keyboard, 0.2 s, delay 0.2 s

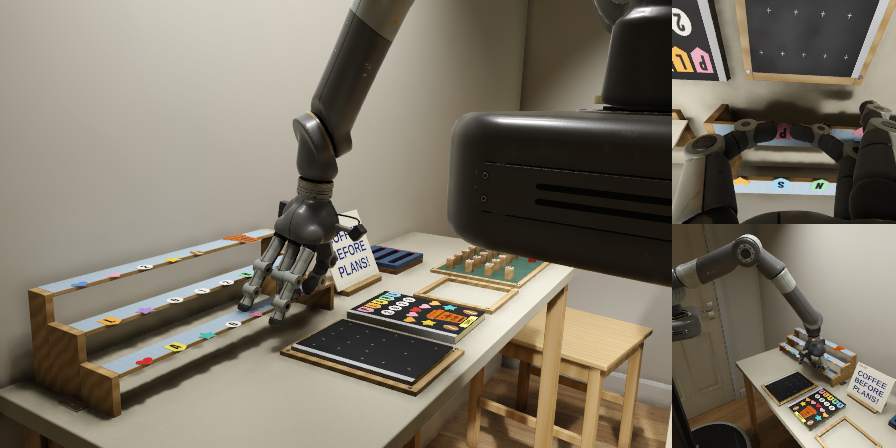R -54 338 1016, -12 99 8, -55 0 -83, 15, tips 0 -21 158, 30 105 172, 0 17 159, -30 110 168. Base. Camera 399, 0 21 98, 100 -2 0

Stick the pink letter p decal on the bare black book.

> r3 x15 index 0 3 -2 middle 0 2 1 ring 0 2 -1
